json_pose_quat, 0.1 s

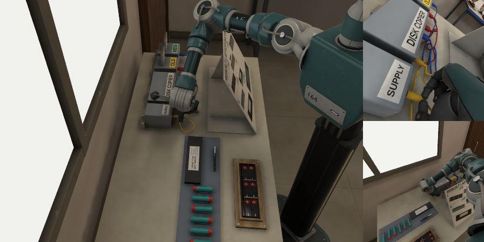R 268 -431 30, 2 -2 -100, -74 -67 -1, 0, tips 17 37 106, 19 53 108, 6 45 63, -11 42 56, -22 42 51. Base. Camera 826 384 1012, -39 -58 -71, -83 56 1
{"arm": {"position": [0.268, -0.431, 0.030], "rotation": [0.003, 0.914, -0.406, 0.014], "gripper": 0.000, "thumb": [0.017, 0.037, 0.106], "index": [0.019, 0.053, 0.108], "middle": [0.006, 0.045, 0.063], "ring": [-0.011, 0.042, 0.056], "little": [-0.022, 0.042, 0.051]}, "base": [0.000, 0.000, 0.000]}

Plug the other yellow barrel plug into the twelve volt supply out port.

{"arm": {"position": [0.270, -0.433, 0.031], "thumb": [0.018, 0.044, 0.103], "index": [0.020, 0.046, 0.104], "ring": [-0.011, 0.043, 0.056], "little": [-0.021, 0.041, 0.052]}}
